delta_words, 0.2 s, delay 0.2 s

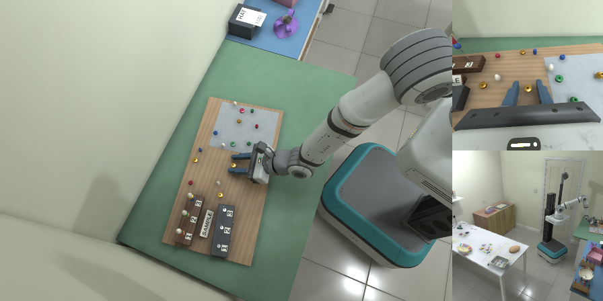R -18 874 326, -82 54 20, 24 0 97, 35. Camera 900, -4 92 39, 100 5 0

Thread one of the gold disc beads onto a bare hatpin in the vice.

R left 1 down 2 close 35
